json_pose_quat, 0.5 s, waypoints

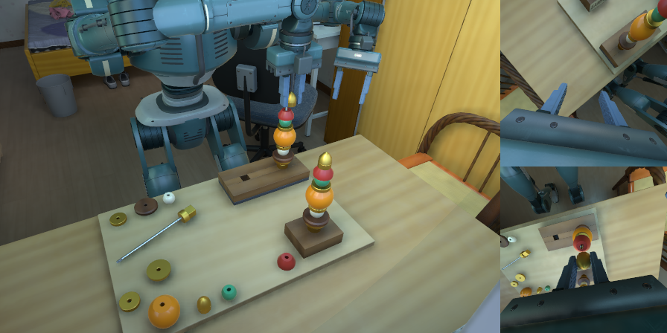R 351 143 1032, 0 0 -100, 1 100 0, 25. L 306 357 969, 27 -32 -91, -77 -64 0, 60. Base. Camera 958 -255 1404, -71 34 -62, 44 90 0
{"right": {"position": [0.351, 0.143, 1.032], "rotation": [0.000, 0.004, 1.000, -0.002], "gripper": 0.025}, "left": {"position": [0.306, 0.357, 0.969], "rotation": [0.092, 0.884, -0.414, 0.195], "gripper": 0.060}, "base": [0.000, 0.000, 0.000]}

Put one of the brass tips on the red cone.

{"right": {"position": [0.341, 0.143, 1.027], "rotation": [0.000, 0.006, 1.000, -0.001], "gripper": 0.013}}
